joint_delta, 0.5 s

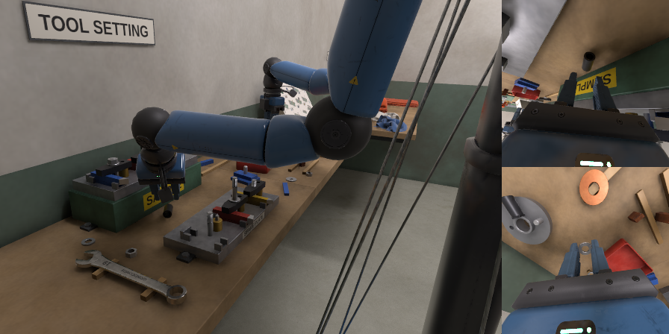R joints 26 23 76 0 -99 -86, 524 -431 100, 0 0 -100, -87 50 0, 24. L joints 9 4 87 32 -77 -68, 529 170 59, 32 -47 -82, 83 56 0, 33. Torso joints 826. Base. Camera 46 718 375, 41 -85 -33, -90 -44 3

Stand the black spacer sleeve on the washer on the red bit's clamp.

R500500500500500500494 L499509428509554465500 B500500500
